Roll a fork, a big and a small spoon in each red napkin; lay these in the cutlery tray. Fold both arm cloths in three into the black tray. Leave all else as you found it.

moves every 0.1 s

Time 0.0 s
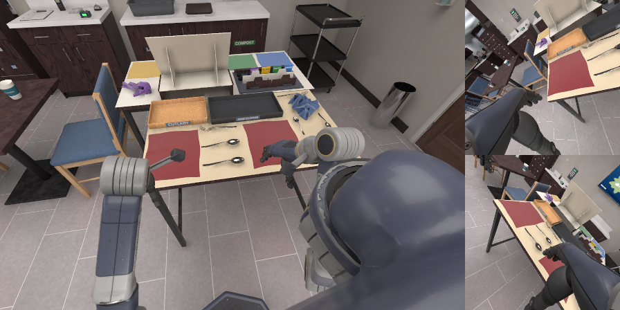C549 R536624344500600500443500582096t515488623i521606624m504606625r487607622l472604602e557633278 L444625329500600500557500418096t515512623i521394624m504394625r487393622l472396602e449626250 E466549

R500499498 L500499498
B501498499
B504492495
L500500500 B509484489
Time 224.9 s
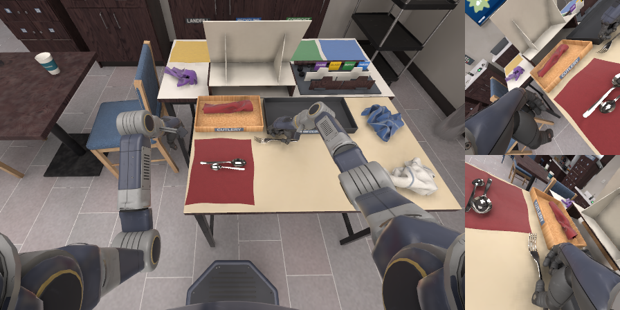C556 R552675391500600500422500563017t517525607i518569608m506543574r490540566l479539559e578606302 L453646365500600500481500402037t515479625i521427625m504427625r487427622l473424609e447630271 E500556

hold
R500500499
R500502499
R500503499m500501501
R500503499
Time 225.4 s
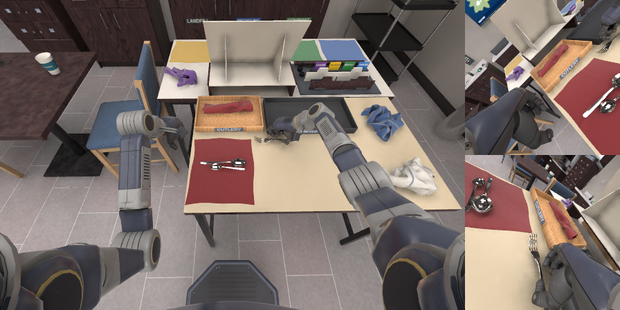C556 R552675391500600500422500562016t517525607i518569608m506543574r490540566l479539559e578606302 L453646365500600500481500402037t515479625i521427625m504427625r487427622l473424609e447630272 E500556

R500499499500500500500
hold
hold
hold
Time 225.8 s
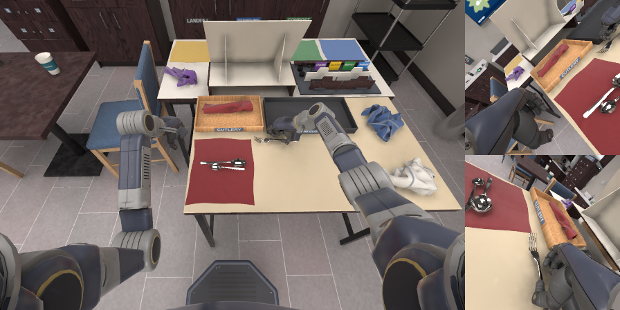C556 R552675391500600501422500562017t517525607i518569608m506544575r490540566l479539559e578606302 L453646365500600500481500402037t515479625i521427625m504427625r487427622l473424609e447630271 E500556

hold
hold
R500500498502500498500
R500499498505500495500
R500499497509501492500r500500501
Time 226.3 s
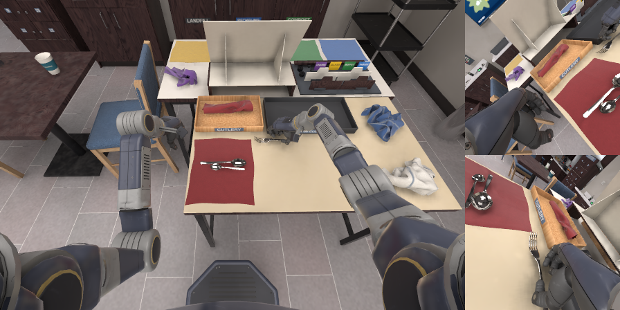C556 R552675391504600504422501562017t517525607i518569608m506544575r490540566l479539559e579608299 L453646365500600500481500402037t515479625i521427625m504427625r487427622l473424609e447630271 E500556

R499499497512501490500
R499498497513500490500
R499498498513500490500r500500499
R499499498510500492500
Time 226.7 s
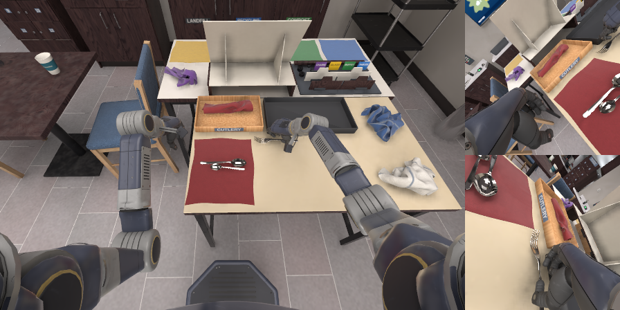C556 R553675391516597520422500563017t517525607i518569608m506544575r490540567l479539559e582615290 L453646365500600500481500402037t515479625i521427625m504427625r487427622l473424609e447630271 E500556

R499499498507500494500
R500499499504500497500
R500499499
hold
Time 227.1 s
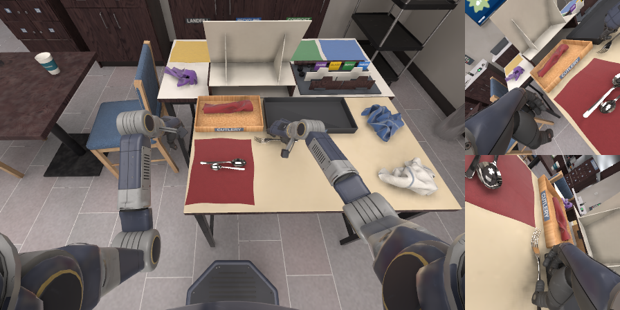C556 R553675391523593528422500563017t517525607i518569608m506544575r490540566l479539559e582617287 L453646365500600500481500402037t515479625i521427625m504427625r487427622l473424609e447630271 E500556

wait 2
R499500499
R499501499
R500502499
R500502499501500499500
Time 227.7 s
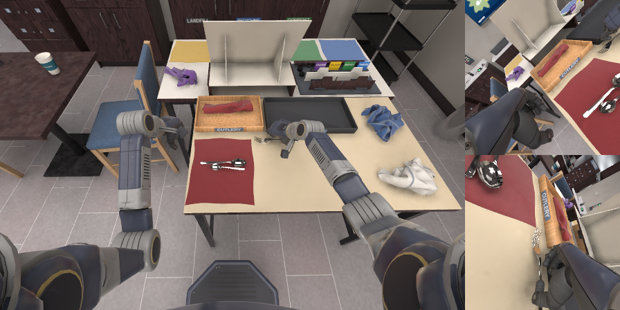C556 R553675391523593528422500563017t517525607i518569608m506544575r490540566l479539559e581617288 L453646365500600500481500402037t515479625i521427625m504427625r487427622l473424609e447630271 E500556

R500503499
hold
R500501498
R500501498
